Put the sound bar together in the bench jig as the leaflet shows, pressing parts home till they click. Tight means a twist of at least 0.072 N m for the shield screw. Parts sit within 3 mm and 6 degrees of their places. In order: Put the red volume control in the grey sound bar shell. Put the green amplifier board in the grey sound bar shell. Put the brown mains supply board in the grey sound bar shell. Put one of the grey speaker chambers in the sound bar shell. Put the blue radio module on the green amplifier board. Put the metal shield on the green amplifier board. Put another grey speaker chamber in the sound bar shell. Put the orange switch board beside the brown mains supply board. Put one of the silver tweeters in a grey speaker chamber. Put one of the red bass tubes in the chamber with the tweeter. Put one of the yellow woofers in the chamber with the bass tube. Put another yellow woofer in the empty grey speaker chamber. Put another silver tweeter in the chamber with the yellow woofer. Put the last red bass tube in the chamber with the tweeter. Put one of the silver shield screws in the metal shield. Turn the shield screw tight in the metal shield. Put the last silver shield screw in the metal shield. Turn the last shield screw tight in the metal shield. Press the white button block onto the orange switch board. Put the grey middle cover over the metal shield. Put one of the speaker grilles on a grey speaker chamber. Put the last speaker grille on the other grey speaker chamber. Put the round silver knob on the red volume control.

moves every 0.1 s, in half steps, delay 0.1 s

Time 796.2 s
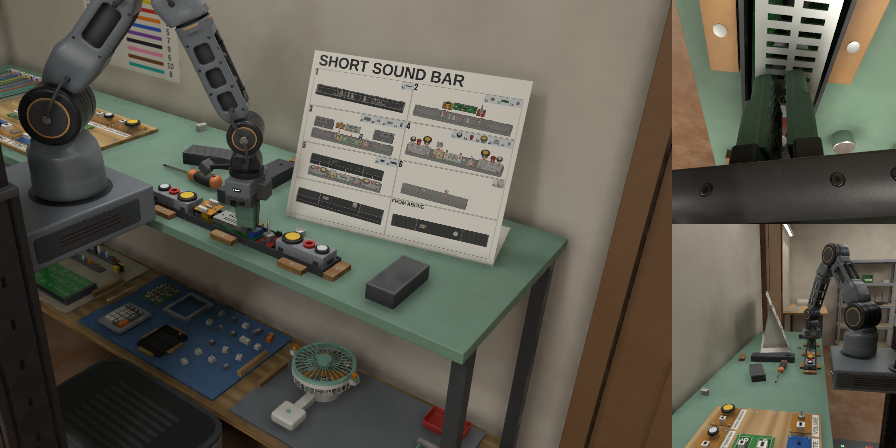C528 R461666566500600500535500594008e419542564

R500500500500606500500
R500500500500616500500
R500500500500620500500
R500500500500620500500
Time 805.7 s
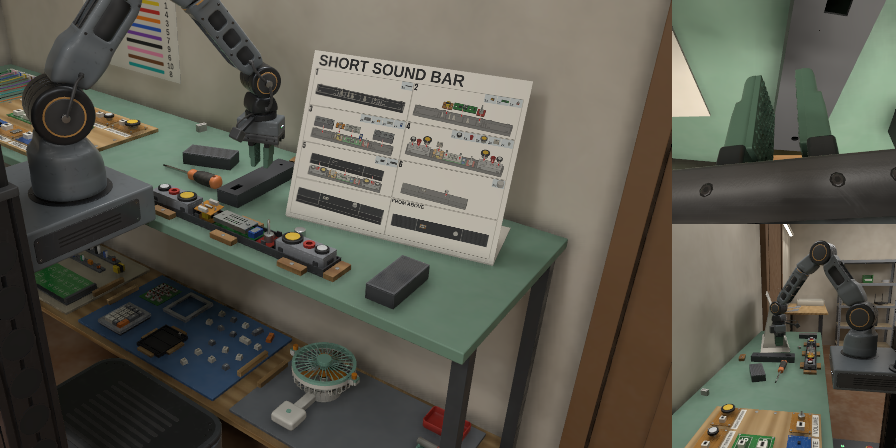C528 R464654620500600502402500519019e413544588

R541510600500442500500
R543512599500442500500
R544516598500444500500
R546518594500446500500
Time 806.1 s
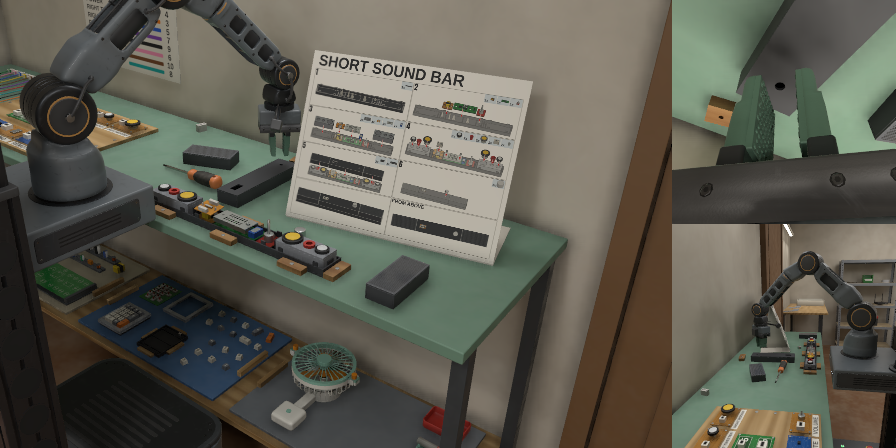C528 R471656639500600501402500481019e420554599

R539518581500452500500
R533516568502460499500
R526512549502472499500
R516508530500484500500
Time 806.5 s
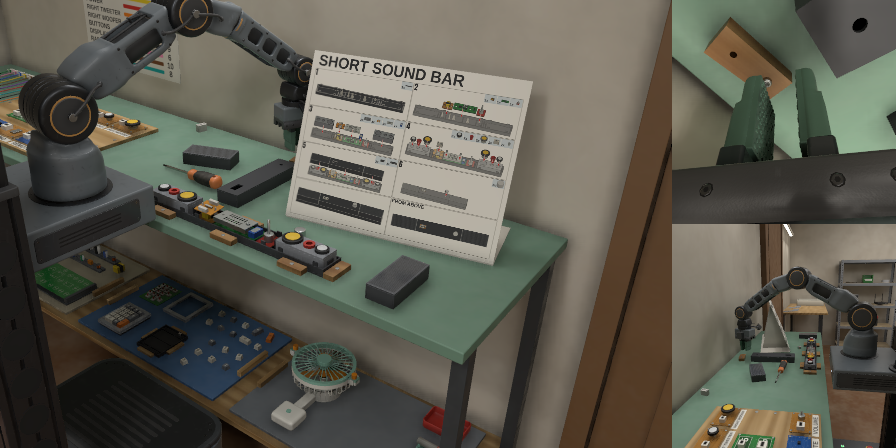C528 R479659658499600500416499445019e425570609

R506504513
R502502503502498499500
hold
hold
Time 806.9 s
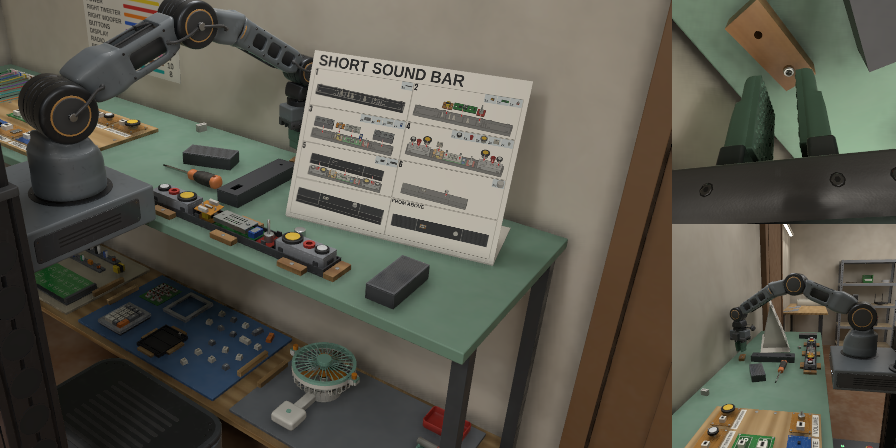C528 R482661664500600500423500437019e426575611

R502504499
R500510497
R501520494
R502526493
